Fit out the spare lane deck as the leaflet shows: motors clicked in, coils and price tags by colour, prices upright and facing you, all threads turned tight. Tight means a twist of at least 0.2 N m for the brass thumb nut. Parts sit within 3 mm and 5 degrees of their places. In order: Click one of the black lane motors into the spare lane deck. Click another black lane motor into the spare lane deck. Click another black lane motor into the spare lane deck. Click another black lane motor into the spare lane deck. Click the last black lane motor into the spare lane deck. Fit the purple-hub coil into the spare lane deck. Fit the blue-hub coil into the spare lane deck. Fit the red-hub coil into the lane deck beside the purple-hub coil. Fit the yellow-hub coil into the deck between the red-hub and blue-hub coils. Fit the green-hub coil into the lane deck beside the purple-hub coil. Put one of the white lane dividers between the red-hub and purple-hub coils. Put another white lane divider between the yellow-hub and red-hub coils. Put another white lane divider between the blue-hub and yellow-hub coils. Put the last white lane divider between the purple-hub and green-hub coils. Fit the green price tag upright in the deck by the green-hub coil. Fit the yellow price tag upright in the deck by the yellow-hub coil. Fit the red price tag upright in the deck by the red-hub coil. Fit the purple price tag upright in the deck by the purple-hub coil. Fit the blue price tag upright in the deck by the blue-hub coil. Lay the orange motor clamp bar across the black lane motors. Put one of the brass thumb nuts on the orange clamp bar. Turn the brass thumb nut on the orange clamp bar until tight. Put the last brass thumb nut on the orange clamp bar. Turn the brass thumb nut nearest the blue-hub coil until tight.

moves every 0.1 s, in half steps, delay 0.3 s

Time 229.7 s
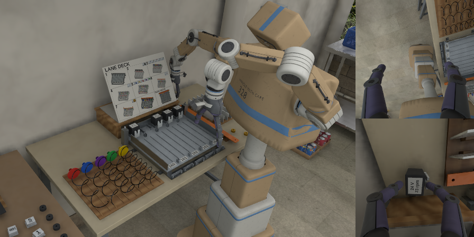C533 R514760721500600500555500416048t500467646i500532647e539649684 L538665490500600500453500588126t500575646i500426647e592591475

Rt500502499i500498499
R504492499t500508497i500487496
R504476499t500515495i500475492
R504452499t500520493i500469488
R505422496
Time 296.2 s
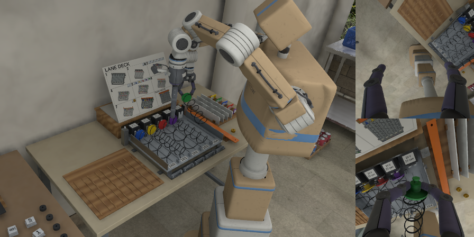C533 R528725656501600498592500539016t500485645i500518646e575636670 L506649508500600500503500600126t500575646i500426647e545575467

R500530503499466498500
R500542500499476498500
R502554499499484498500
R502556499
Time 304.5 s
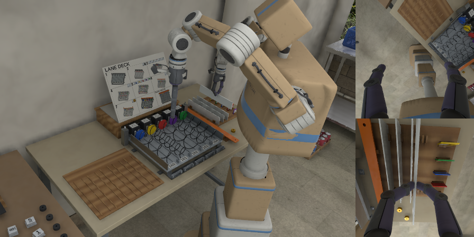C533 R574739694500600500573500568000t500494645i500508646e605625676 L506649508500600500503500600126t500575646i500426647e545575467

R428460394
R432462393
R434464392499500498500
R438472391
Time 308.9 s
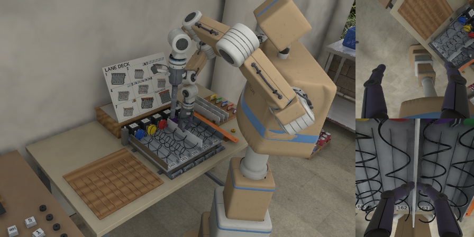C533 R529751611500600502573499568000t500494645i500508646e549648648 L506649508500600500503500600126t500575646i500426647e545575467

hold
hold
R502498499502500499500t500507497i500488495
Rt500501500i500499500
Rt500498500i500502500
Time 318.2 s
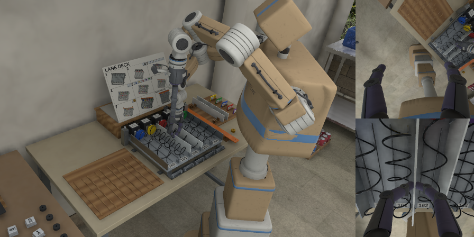C533 R515749596502600503573497568000t500492645i500507646e538648630 L506649507500600500503500600126t500575646i500426647e545575467

R508498507
R506502501501500502500
R502506496502500503500
R502508493
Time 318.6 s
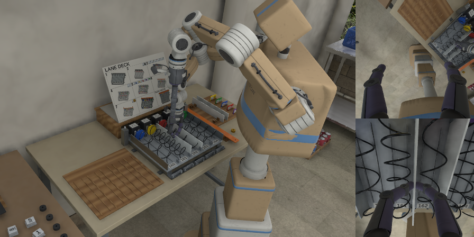C533 R516750596501600503573497568000t500492645i500507646e539648631 L506649507500600500503500600126t500575646i500426647e545575467

R504508495
R505504496
hold
hold
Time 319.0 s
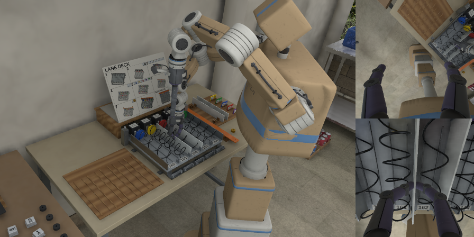C533 R516752596500600504573497568000t500492645i500507646e539650630 L506649507500600500503500600126t500575646i500426647e545575467

hold
Rt500507497i500489495
R503500498t500499500i500499500
Rt500498500i500502500
R503498498t500496500i500504500
R502496499t500491500i500511500
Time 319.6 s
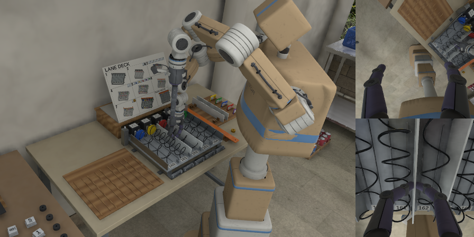C533 R516752596500600504573497568000t500491645i500507646e539650630 L506649507500600500503500600126t500575646i500426647e545575467

R502490499t500489500i500512500
R503474500t500493501i500508501
R503456500t500498501
R505442506
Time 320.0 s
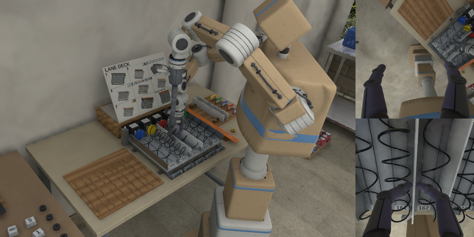C533 R516752595500600504573497568017t500483645i500516646e539650630 L506649507500600500503500600126t500575646i500426647e545575467

R509440518
R518458549
R526480579
R536494606
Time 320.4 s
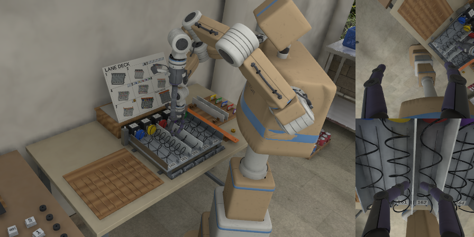C533 R517742597500600504573498568022t500481646i500519647e539644635 L506649507500600500503500600126t500575646i500426647e545575467

R540496618e562476586
R544498623
R546500621497500500500
R550500620
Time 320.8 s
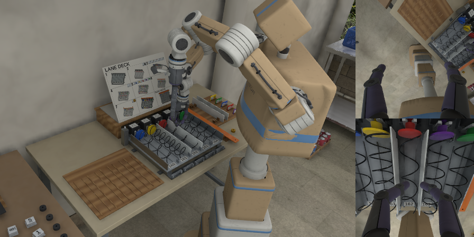C533 R523740617500600504573498568022t500481646i500519647e549640651 L506649508500600500503500600126t500575646i500426647e545575467

R556498621
R558498617
R561500615
R563504611500500500500
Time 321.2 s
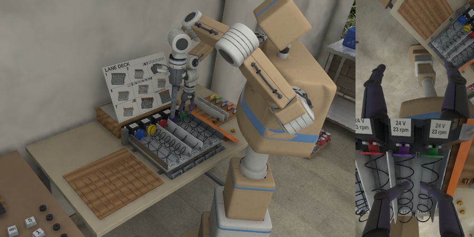C533 R533740642500600502573499568022t500481646i500519647e567636666 L506649508500600500503500600126t500575646i500426647e545575467

R568510611498500501500
R572518609
R574522605
R575524601500500500500
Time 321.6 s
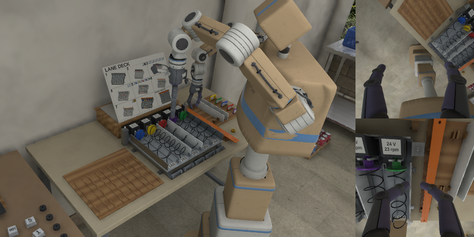C533 R545742666500600501573499568022t500481646i500519647e584634673 L506649508500600500503500600126t500575646i500426647e545575467

R577524603
R576524598
R570522587
R557524567500500500500
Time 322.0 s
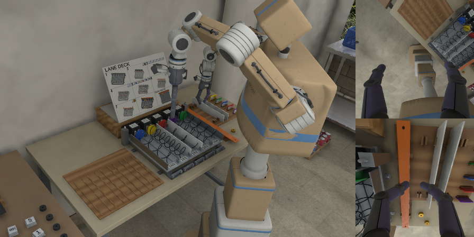C533 R562748690500600500573500568022t500481646i500519647e593633675 L506649508500600500503500600126t500575646i500426647e545575467

R536524543
R516516518
hold
hold
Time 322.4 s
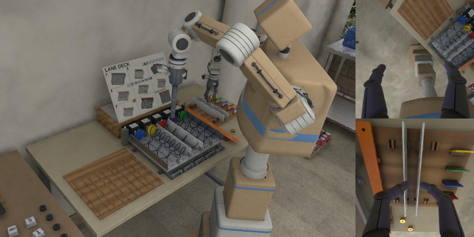C533 R572753703500600500573500568022t500481646i500519647e593637674 L506649508500600500503500600126t500575646i500426647e545575467

hold
R502510496t500505500i500494500
R502526496
R502530496t500505500i500494500
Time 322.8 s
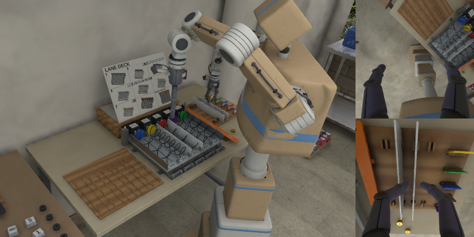C533 R573754703500600500573500568022t500481646i500519647e592638674 L506649507500600500503500600126t500575646i500426647e545575467

R502522496t500505500i500494500
R503508498501502502500t500505500i500494500
Rt500505500i500494500
Rt500505500i500494499
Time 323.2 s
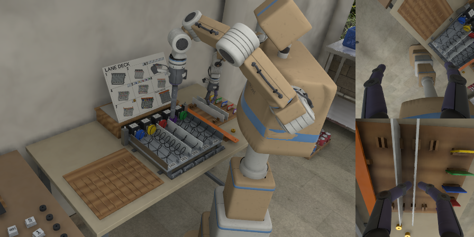C533 R573760703501600500573500568010t500487646i500513647e589643673 L506649508500600500503500600126t500575646i500426647e545575467

Rt500505500i500494499
Rt500505497i500491495
Rt500511494i500482491
Rt500515491i500475486
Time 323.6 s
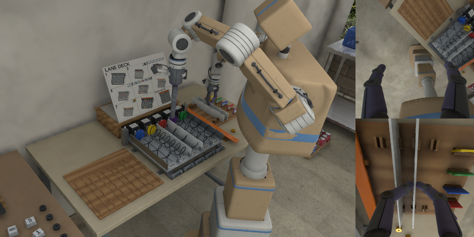C533 R573760703500600500574500568001t500492647i500509648e589643673 L506649508500600500503500600126t500575646i500426647e545575467

Ri500477487
R502494499t500515492i500477487
R502476499
R500454497
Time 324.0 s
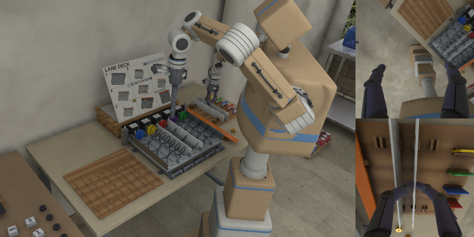C533 R573760703500600500574500568000t500492645i500507646e589643672 L506649508500600500503500600126t500575646i500426647e545575467

R501428494
R498414491
R484418477
R465432458
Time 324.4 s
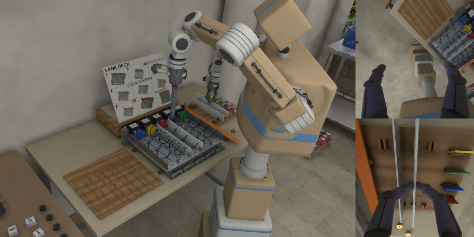C533 R573750703500600501574500568000t500492645i500507646e594636675 L506649508500600500503500600126t500575646i500426647e545575467

R443446436
R428450419498500497500
R420450410
R418448407
